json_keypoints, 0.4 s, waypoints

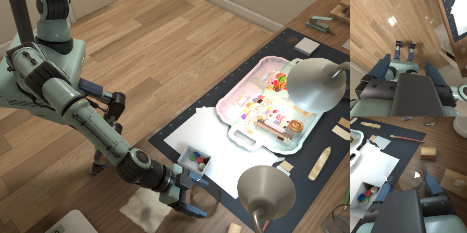R 486 -621 48, 76 -11 -64, -14 -99 0, 78. L 297 -18 366, 0 0 -100, 0 -100 0, 94. Camera 411 -936 798, 1 63 -78, 100 -2 0
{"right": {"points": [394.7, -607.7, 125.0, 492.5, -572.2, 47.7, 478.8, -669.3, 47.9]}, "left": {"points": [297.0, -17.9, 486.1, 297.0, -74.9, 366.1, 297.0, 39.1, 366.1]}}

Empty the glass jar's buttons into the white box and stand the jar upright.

{"right": {"points": [394.5, -607.4, 123.5, 493.5, -564.1, 46.3, 477.5, -677.0, 46.6]}, "left": {"points": [296.9, -17.5, 486.1, 296.9, -74.5, 366.1, 296.8, 39.5, 366.1]}}
